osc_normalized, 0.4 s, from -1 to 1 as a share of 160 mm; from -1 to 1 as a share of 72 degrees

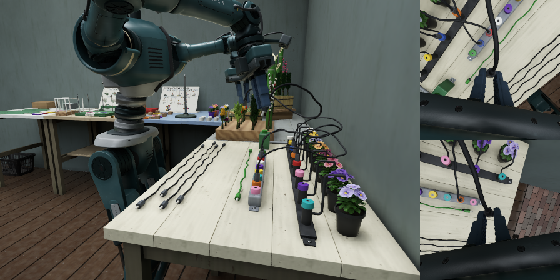R 499 -261 271, 26 -17 -95, 43 -86 27, 14. L 413 93 252, 17 -8 -98, -87 -47 -12, 14. Base. Camera 527 -896 322, -24 95 -22, 97 24 0

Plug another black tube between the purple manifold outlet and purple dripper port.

[0.400, 0.105, -0.044, 0.192, -0.189, -0.199, 0.99, 0.215, -0.609, -0.064, -0.243, -0.081, 0.092, 0.99, 0.000, 0.000, 0.000]
